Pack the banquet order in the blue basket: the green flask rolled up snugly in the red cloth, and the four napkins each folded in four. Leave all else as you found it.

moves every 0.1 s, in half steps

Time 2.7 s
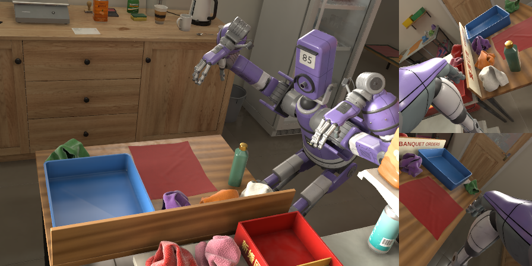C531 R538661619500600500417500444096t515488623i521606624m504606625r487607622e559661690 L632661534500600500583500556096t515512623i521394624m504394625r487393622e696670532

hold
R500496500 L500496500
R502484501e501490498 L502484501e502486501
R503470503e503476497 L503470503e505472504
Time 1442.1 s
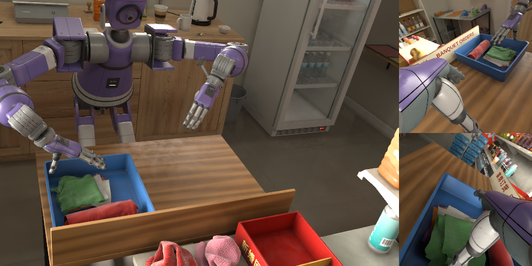C531 R432707511509600503598491518096t515487623i526644597m505649605r482648594e361664560 L520679573463593505514500599096t515512623i521394624m504394625r488394621e565648665

R499540510505500497500e496512505
R498536509505500497500
R499532507505500497500
R499528504504500495500
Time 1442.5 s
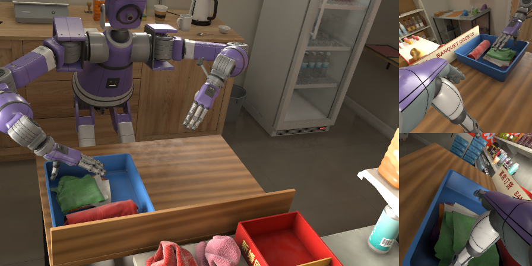C531 R431714513511599507598488517096t515487623i526644597m505649605r482648593e360667561 L520679573463593505514500599096t515512623i521394624m504394625r488394621e565648665

R499526504r500501499
R499522502503500497500
R499520502
R500518500r500499501
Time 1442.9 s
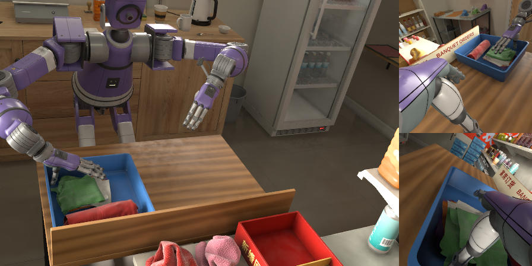C531 R431719514513599509597485517096t515487623i526644597m505649605r482649592e361670562 L520679573463593505514500599096t515512623i521394624m504394625r488394621e565648665

R500518500
R499516502r500498502
R499514502r500497503
R500512500r500497503
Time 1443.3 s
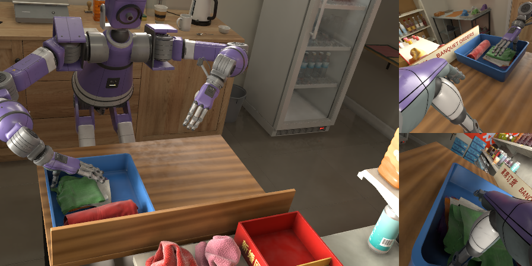C531 R431722514513599509597486517096t515487623i526644597m505649605r482646595e361671562 L520679573463593505514500599096t515512623i521394624m504394625r488394621e565648665

R500510500
R500508500
Rr500499501
hold
hold
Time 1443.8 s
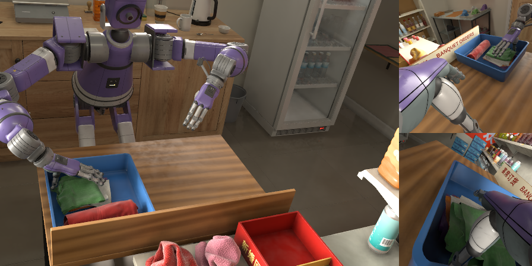C531 R431724514513599509598486517096t515487623i526644597m505649605r482644598e361672562 L521679573463593505514500599096t515512623i521394624m504394625r488394621e565648665

Rr500500501
R502502501
R506502502r500501500
R509502502r500501499
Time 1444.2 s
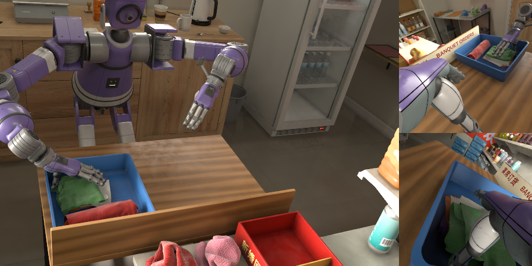C531 R432724514513599509598486517096t515486622i526644597m505649605r482645598e361672562 L520679573463593505514500599096t515512623i521394624m504394625r488394621e565648665

R510502504r500501498
R510502504r500502498
R510502504r500502498
R510502501
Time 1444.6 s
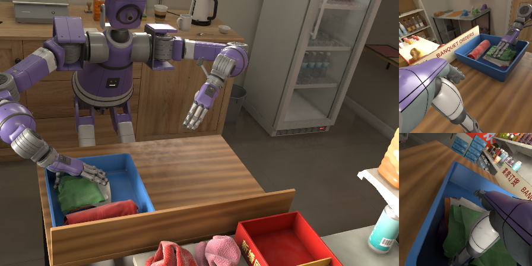C531 R434724515513599509598486517096t515486622i526644597m505649605r482645598e362672562 L520679573463593505514500599096t515512623i521394624m504394625r488394621e565648665

R510502501r500502498
R510502501r500502498
R509502502r500502498
R509502502r500502498
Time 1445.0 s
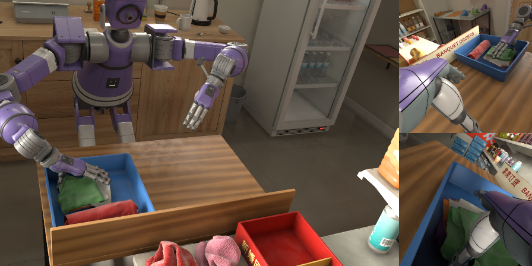C531 R436724515512599509598486517096t515486622i526644597m505649605r482647595e363672561 L520679573463593505514500599096t515512623i521394624m504394625r488394621e565648665

Rr500501498
Rr500501498
Rr500499501
Rr500497504
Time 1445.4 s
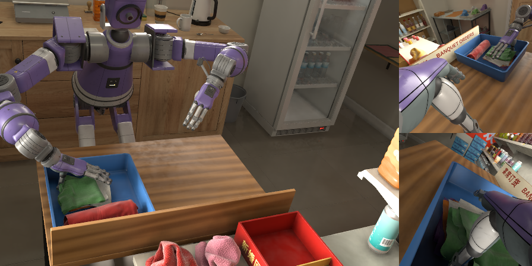C531 R436724515512599509598486517096t515485622i526644597m505649605r482647595e363672561 L520679573463593505514500599096t515512623i521394624m504394625r488394621e565648665

hold
R497498500
R496494499
R493488499
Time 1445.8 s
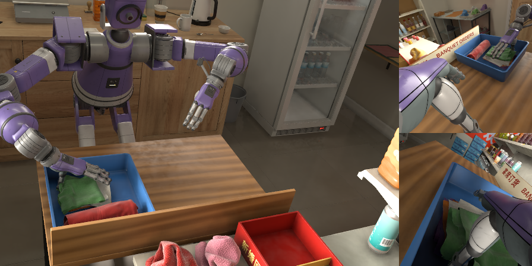C531 R436723515513599509598486517096t515487622i526644597m505649605r482645598e363672561 L521679573463593505514500599096t515512623i521394624m504394625r488394621e565648665

R491484498500500500500
R490480496500500503500
R491480495
R493480496
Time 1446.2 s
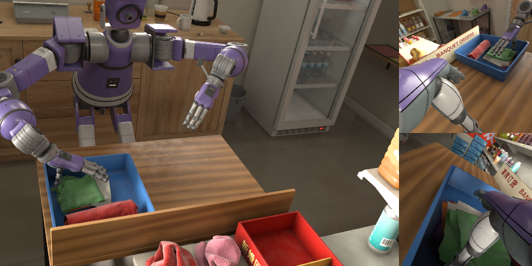C531 R434719514511599509598487517096t515487623i526644597m505649605r482645598e362670561 L521679573463593505514500599096t515512623i521394624m504394625r488394621e565648665

R493478499499500502500
R494476498497500503500e493480499
R494474495496500502500
R494474495496500502500
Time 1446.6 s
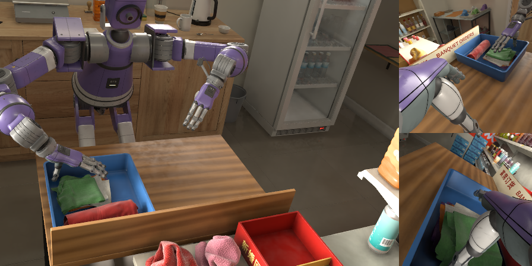C531 R432714514510599507598489517096t515487623i526644597m505649605r482645598e361667561 L521679573463593505514500599096t515512623i521394624m504394625r488394621e565648665

R497474495496500502500
R498474493496500502500
R499470492496500502500
R499470492497500503500
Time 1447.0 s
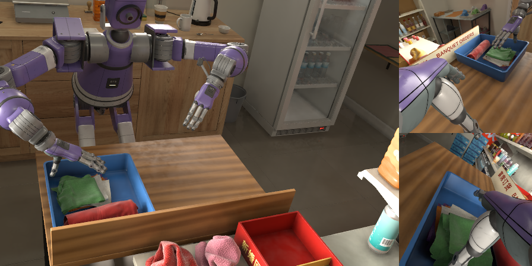C531 R432709512509600504598491518096t515487623i526643597m505649605r482645598e360665561 L520679573463593505514500599096t515512623i521394624m504394625r488394621e565648665

R499468492497500503500
R501468490496500502500
R502466489496500502500
R502474491
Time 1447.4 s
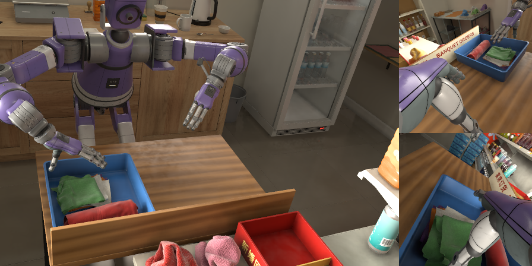C531 R432702510507600502598493518096t515487623i526644597m505649605r482645598e361662560 L520679573463593505514500599096t515512623i521394624m504394625r488394621e565648665

R501488496499500502500
hold
hold
hold
R493476515499506502500i496477520m499458520r505463523
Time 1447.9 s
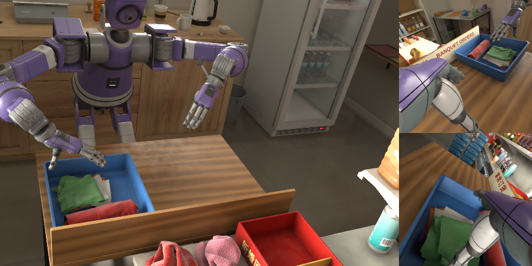C531 R432701510507600501598493518096t515487623i526643597m505649605r482645598e362662559 L520679573463593505514500599096t515512623i521394624m504394625r488394621e565648665

R485452529499512504500i495466526m499463520
R482440540499516504500m500472512r504472515
R482448542502516504500i498482509m500489502r501491504 L500500500
R478458544502518504500e454476532
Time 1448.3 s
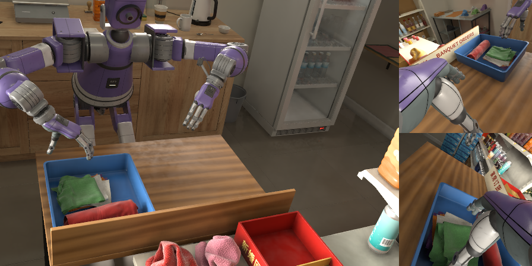C531 R429691517504600500600496508096t515487623i521609623m504610625r487608621e354658564 L520679573463593505514500599096t515512623i521394624m504394625r488394621e565648665

R474464549500520503500e447476539
R470468556500522503500
R469474558502522504500
R469474558500522503500i500503499
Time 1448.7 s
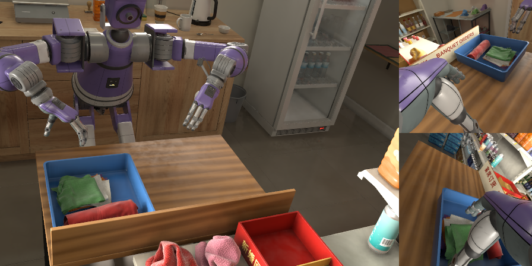C531 R423684528501600500600499492096t515488623i521603625m504607625r487607622e343654573 L520679573463593505514500599096t515512623i521394624m504394625r488394621e565648665

R467478556500522503500
R464482556501526498500
R463484552501528496500
R460488550500530494500
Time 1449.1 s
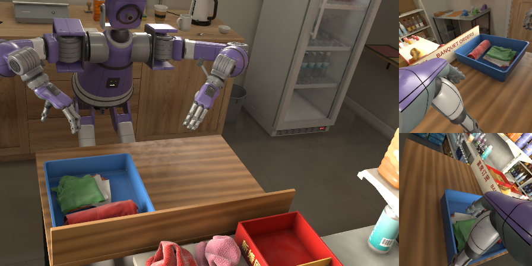C531 R415680539502600499597498474096t515488623i521605624m504607625r487607622e333651585 L521679573463593505514500599096t515512623i521394624m504394625r488394621e565648665

R461490545500530497500
R475496529501520498500
hold
hold
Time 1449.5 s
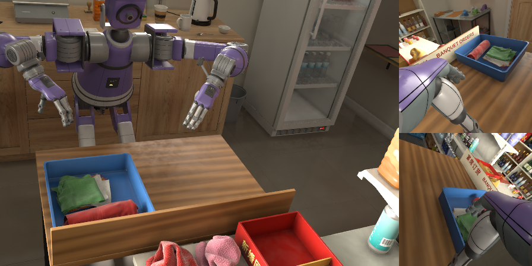C531 R410679545503600499592496461096t515488623i521605624m504607625r487607622e327650595 L521679573463593505514500599096t515512623i521394624m504394625r488394621e565648665

hold
hold
hold
hold
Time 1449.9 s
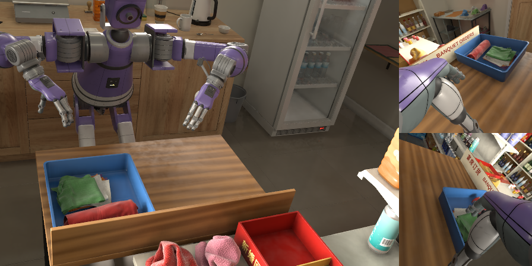C531 R410679545503600499592497461096t515488623i521605624m504607625r487607622e327650595 L521679573463593505514500599096t515512623i521394624m504394625r488394621e565648665

hold
hold
hold
hold
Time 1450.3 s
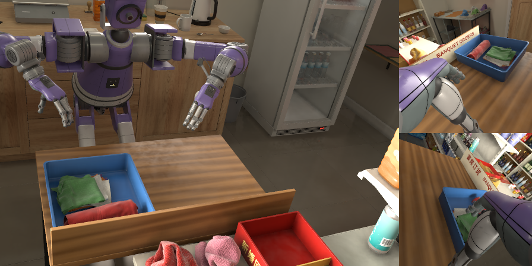C531 R410679545503600499592497461096t515488623i521605624m504607625r487607622e327650595 L521679573463593505514500599096t515512623i521394624m504394625r488394621e565648665

done
